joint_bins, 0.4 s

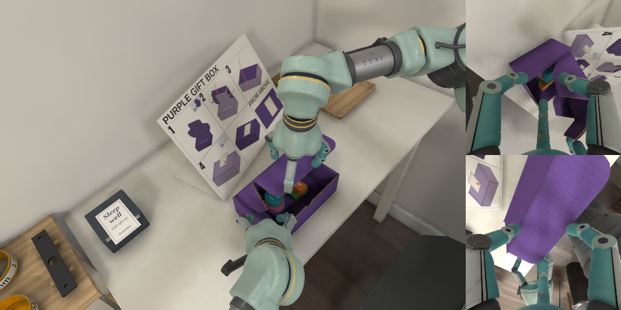R joints 130 7 -105 77 -89 109 29, 487 14 230, 8 0 -100, -100 -1 -8, 84, tips 0 -51 146, 43 25 147, -43 25 146. L joints 114 54 -99 135 -124 65 87, 472 121 129, 54 -45 -71, 84 35 42, 56, tips 0 36 146, 32 -18 146, -31 -18 147. Torso joints 204. Base. Camera 210 345 798, 54 -36 -76, -67 -73 -13

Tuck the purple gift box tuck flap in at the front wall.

127 128 128 129 128 127 128 152 128 128 128 128 128 128 128 128 128 135 130 125 105 154 139 106 101 128 128 128 128 128 128 128 128 128 129 128 128 128
